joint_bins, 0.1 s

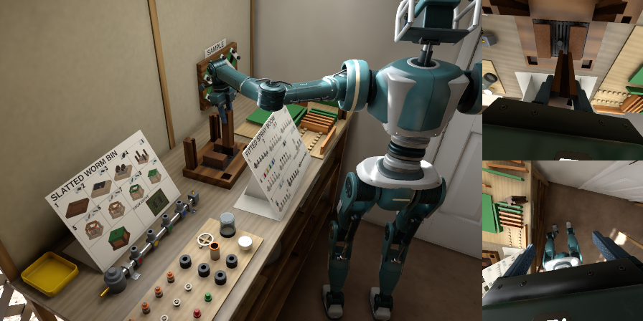R joints 143 25 -112 87 -43 97 -124, 404 -103 1332, 0 0 -100, 0 -100 0, 110. L joints 81 123 -83 84 -81 99 22, 105 671 1083, -8 -15 -98, 87 -49 0, 36. Torso joints 485. Base. Camera -1196 510 1835, 80 7 -59, 7 -100 -1

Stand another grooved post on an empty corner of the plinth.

128 128 128 127 128 129 128 255 127 138 127 128 129 128 124 1 126 128 128 128
